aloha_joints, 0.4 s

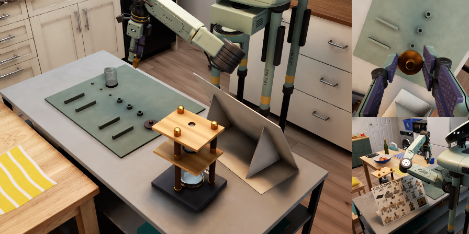R joints -37 111 55 107 60 102 -13, 589 -188 1099, 7 -20 -98, -94 -35 0, 39. Torso joints 613. Base. Camera 1573 860 1828, -62 -53 -58, -65 76 -1
[-0.652, 1.931, 0.967, 1.872, 1.050, 1.778, -0.225, 0.32, 0.613, 0.000, 0.000, 0.000]

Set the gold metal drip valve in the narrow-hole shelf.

[-0.839, 1.922, 0.919, 1.785, 1.062, 1.876, -0.178, 0.26, 0.613, 0.000, 0.000, 0.000]
